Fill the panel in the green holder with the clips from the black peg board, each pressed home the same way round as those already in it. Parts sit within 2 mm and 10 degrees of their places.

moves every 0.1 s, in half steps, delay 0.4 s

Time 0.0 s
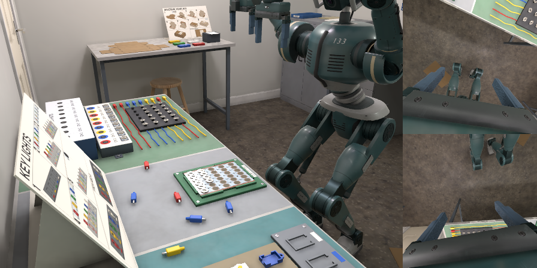C524 R539547618500600500554499416110e561510687 L554546536500600500446500584110e624506514

hold
B502501500
B507505500
B513510500
B520515500
B526520500
B531524501
B536528501
B539530500
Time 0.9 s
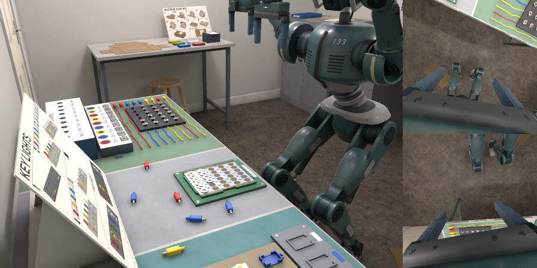C524 R537547612500600499554499416110e559510681 L552546530500600500446500584110e622506508

B542533500
B545535501
B546535501
B547535500
B547536500
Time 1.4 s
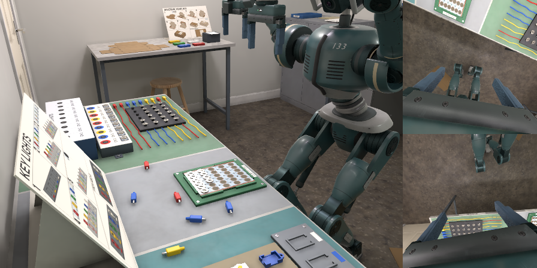C524 R529547590500600500554499416110e552510663 L544546509500600500445500584110e615506490

B545535501
B543533501
B540530500
B535527500
B530523500
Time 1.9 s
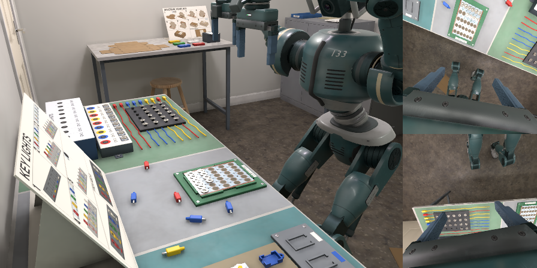C524 R517547556501600500554499416110e539510626 L532546475500600500445500584110e602506453

B525519501
B520515501
B514510500
B507506500
hold
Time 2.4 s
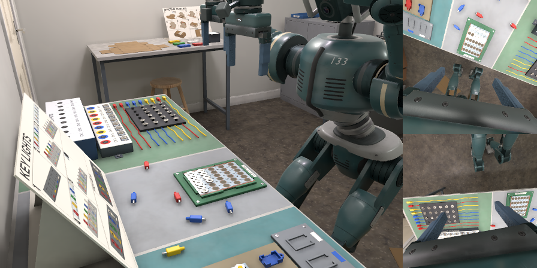C524 R510547535500600500554500416110e532510607 L525546454500600500445500584110e596506434

hold
hold
hold
hold
hold
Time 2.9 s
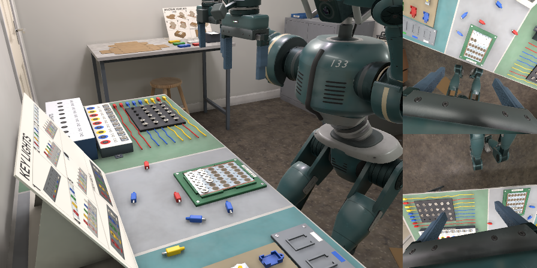C524 R507547528500600500555500416110e529510598 L523546447500600500445500584110e593506426

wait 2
R497500503500504500500
R491500511499510501500
R487498521497516503500
R484500526497522503500e514506520
R479500533497528503500e518506522
R475500540497532503500e516514529
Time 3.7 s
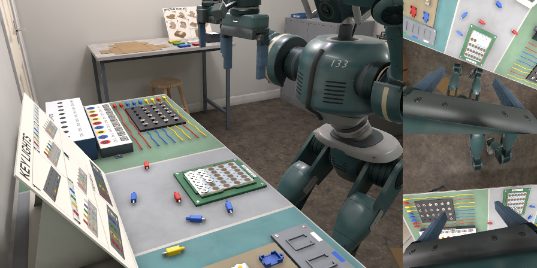C524 R507547529500600500554499416110e529510599 L523546448500600500445500584110e593506426

R472502549494538503500e517520533
R470506553494544503500e520524539
R470510559493548501500e520528539
R470516561492550500500e520532542
R470522564492554500500e519540543
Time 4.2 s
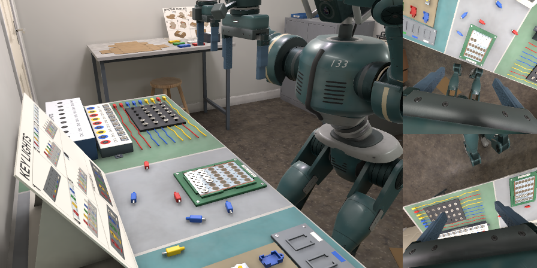C524 R502547537498600497533498406110e532513605 L523546448500600500445500584110e593506426

R473528564492556497500e516544540
R474534563489556494500e514550539
R476542559489556491500
R476548550490554490500
R478554543492554488500e499558525
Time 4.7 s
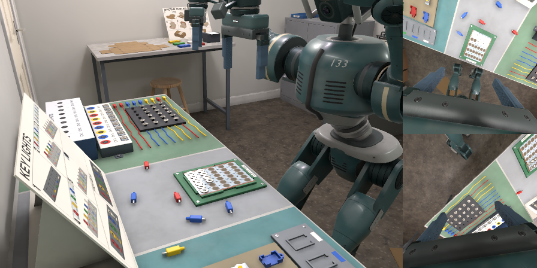C524 R493552555494599490481489402110e538524618 L523546448500600500445500584110e593506426

R479560533493552487500e492562521
R481562523495548486500e487560515
R483562511495544486500e483556508
R484562501498542486500e477556502
R483560494500540486500e472552496
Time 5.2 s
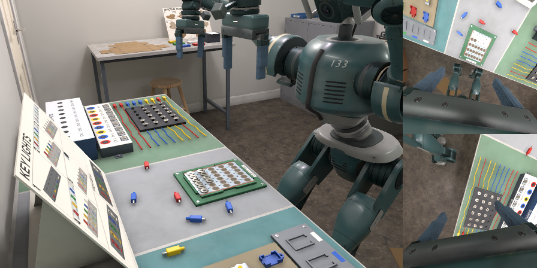C524 R486563568496598483437484424110e539537625 L523546448500600500445500584110e593506426

R483556485502536487500e466546491
R485550478506532489500e466538488
R485546473507530490500e464530485
R487542471509528492500e464524482
R487534471509526495500e467518479
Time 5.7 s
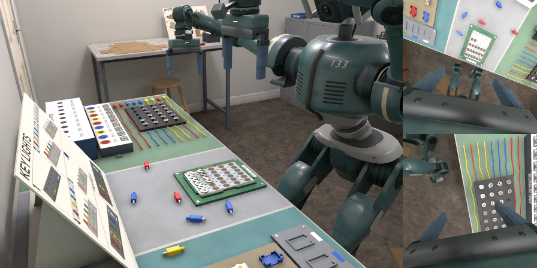C524 R481581570503598479408494461110e532555627 L523546448500600500445500584110e593506426

R487528471510524496500
R487522474510522499500
R488518476510520502500e474506478
R489514477511518503500e477496481 Le500496497
R491510481511516503500e479494484
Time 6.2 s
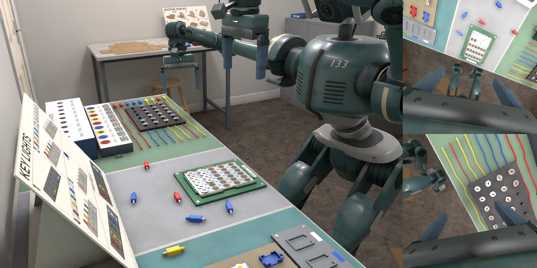C524 R477593563506599486401504488110e523562621 L523546448500600500445500583110e593506426

R488506484510514505500e482494484 Le500502500
R490506487508512503500e486496485
R493502490506510503500e490496487
R496502493506506503500e495496491
R497502497503504503500e496496496
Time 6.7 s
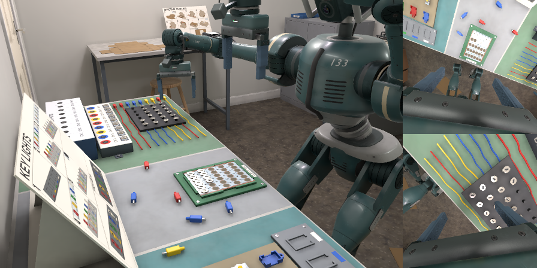C524 R474597557503600495400503506110e516562616 L523546448500600500445500584110e593506426

R499500499
hold
hold
R500502500500500500460 L504500493
R500506500500500500460 L510500482
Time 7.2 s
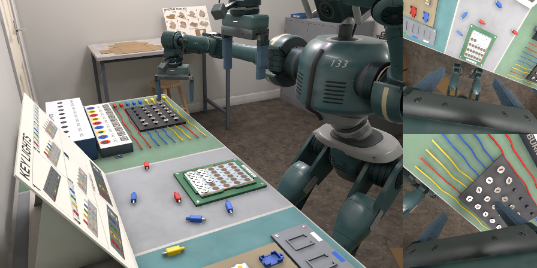C524 R472598555500600500401500513110e514561614 L523546448500600500445500584110e593506426

R500510500500500500460 L525500457
R500512500500500500460 L539500433
R500514500501500499460 L548500419e555506454
R500518500501500499460 L552498412e559508455
R500520500500500500460 L552498410e558514456
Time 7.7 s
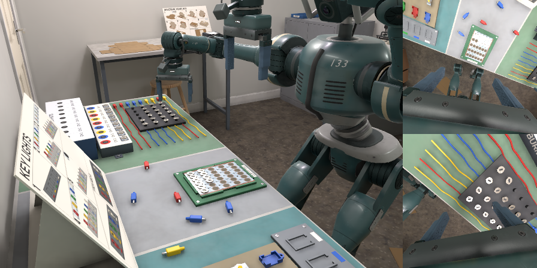C524 R472599555500600500401500513092e515561614 L526546443500600500445500583110e596506422

R501520501499500501462 L554500408e556518458
R501520501 L554500408e555518462
R500522500500500500500 L552498410e552520465
R500522500 L552500410e548522469
R500520500 L552500410e545522474
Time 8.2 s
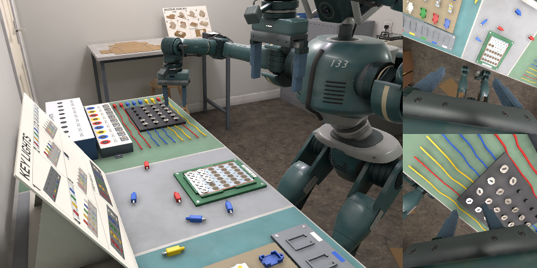C524 R472604555500600500401500513047e515562615 L540546419500600500445500584110e612510410

R500518500 L551500417e539520480
R500516500 L543500426
R499514501 L528500451
R500510503 L515500475
L505500490
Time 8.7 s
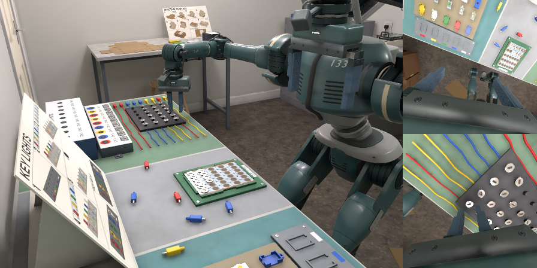C524 R472610555500600500401500513027e516562615 L555546394500600500445500584110e625516401

hold
L500500500
hold
hold
hold
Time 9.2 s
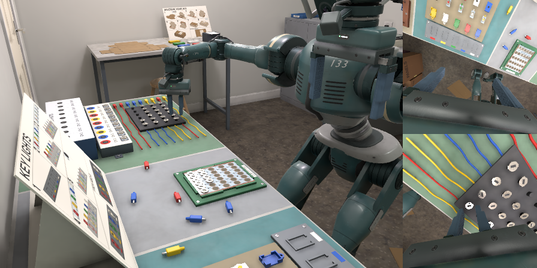C524 R472612555500600500401500513027e516563616 L559546387500600500445500584110e628518400

R500512497500502500500
R501522499
R500520500500502500500
R500512500
hold
R500502500500500500473
hold
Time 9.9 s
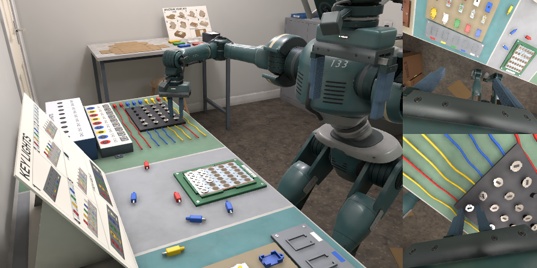C524 R472615555500600500401500514027e516563616 L559546387500600500445500584110e628518400

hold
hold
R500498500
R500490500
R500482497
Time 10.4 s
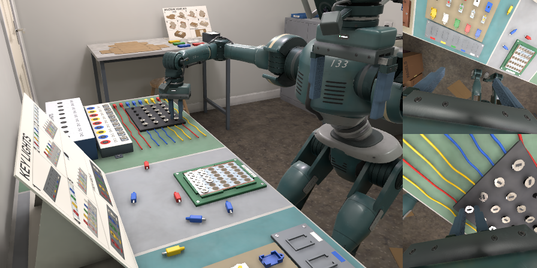C524 R472616555500600500401500515020e516563616 L559546387500600500445500584110e628518400

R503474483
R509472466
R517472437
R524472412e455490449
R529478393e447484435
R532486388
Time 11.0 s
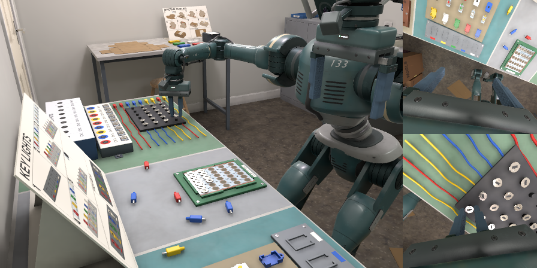C524 R473612553500600500401500515021e515563615 L559546387500600500445500584110e628518400

R533494384
R533500384 L500500500
R532500385
R532500385e468490401
R533500384499500501500e475488392
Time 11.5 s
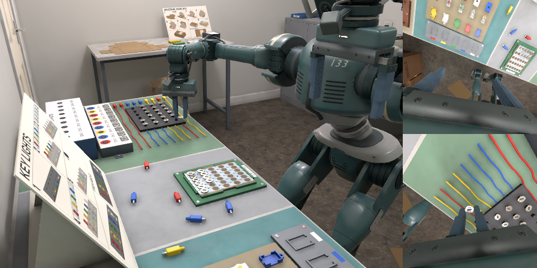C524 R480606529500600500401500514020e502560599 L559546387500600500445500584110e628517400

R532500385e483492389
R532500385e492496389
R532500382e502494385
R532500385
R532500385
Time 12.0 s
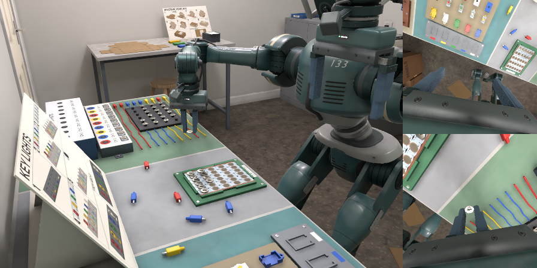C524 R490605493500600501401500515020e491558564 L559546387500600500445500584110e628518400

R532504385499498501500
R532508385
R529510396
R524512409
R516512435
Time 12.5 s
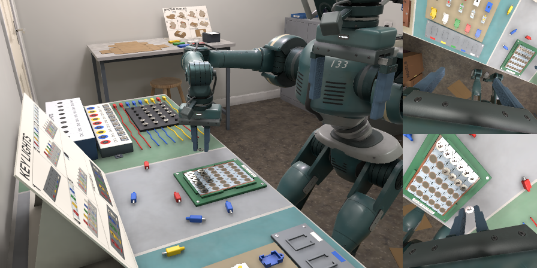C524 R498605464500600501401500515020e494557539 L559546387500600500445500584110e628518400

R510512461
R502510484
R499508496
R500508500
R500510500
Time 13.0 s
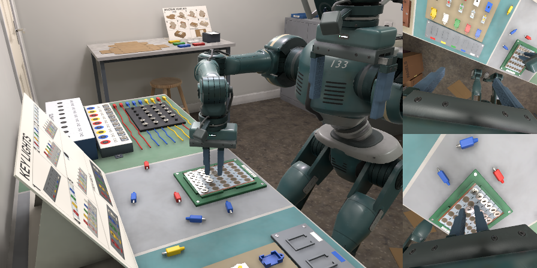C524 R506608437500600501401500514020e507558511 L559546387500600500445500584110e628518400

hold
hold
hold
R501508501
R501516501
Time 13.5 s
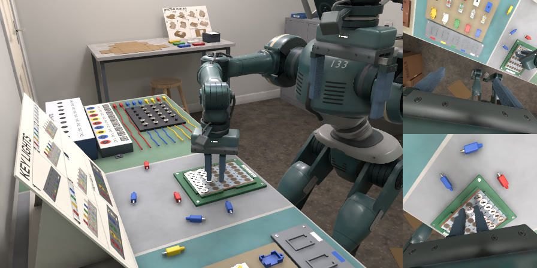C524 R506611436500600500401500514020e507559510 L559546387500600500445500584110e628518400

R501520501
R503520503
R500516503
R499508501
R500504500
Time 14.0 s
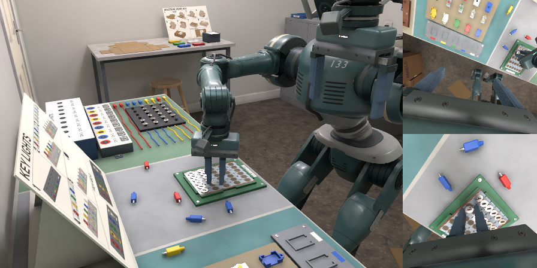C524 R506613436500600500401500514020e507560511 L559546387500600500445500584110e628518400

R500502500500500500510
R500500500500500500504
hold
hold
hold
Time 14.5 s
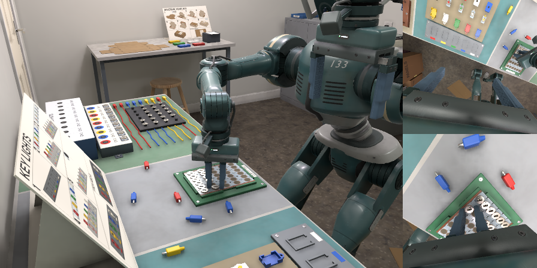C524 R506616436500600500401500514021e507562511 L559546387500600500445500584110e628518400

R500494500
R500488500
R500490500
R500496500
hold
R501500499500500500487
hold
